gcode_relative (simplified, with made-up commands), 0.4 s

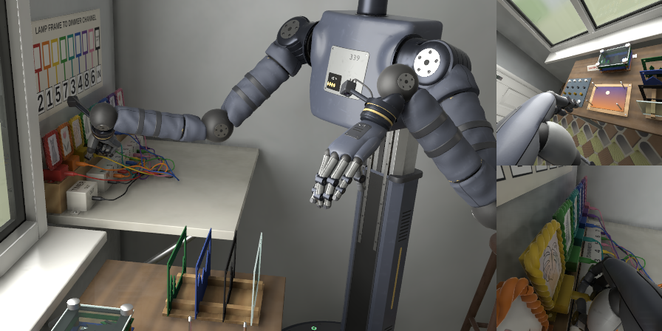R 553 -556 92, 29 -39 -87, -80 -60 0, 0, tips 14 37 105, 19 57 108, 7 45 63, -10 43 56, -22 42 51. L 420 294 261, 0 0 -100, -100 0 0, 96, tips 15 12 123, 21 -106 124, 4 -106 125, -13 -107 122, -28 -104 102. Base. Camera 1149 934 646, -59 -74 -34, -79 61 5

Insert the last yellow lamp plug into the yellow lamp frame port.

T1 G91 G1 X-1.2 Y0.1 Z0.1
T1 M100 (thumb) -3.9 -8.1 5.2
T1 M100 (index) -1.9 9.1 6.7
